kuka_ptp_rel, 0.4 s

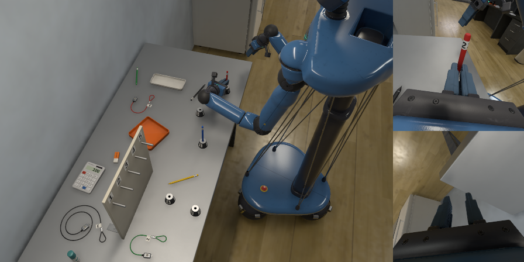R joints 6 -6 135 0 -102 19, 452 -257 89, 46 -5 -89, 39 91 15, 30. L joints 2 6 97 71 -98 102, 466 21 87, -3 -94 -34, -100 3 0, 8. Torso joints 668. Base. Camera -141 1256 1476, 33 -50 -80, -85 -52 -2

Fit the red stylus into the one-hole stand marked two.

L: PTP_REL {A1 -0.05, A2 0.12, A3 -0.22, A4 -0.02, A5 0.08, A6 -0.06}
L: GRIP(29.7)
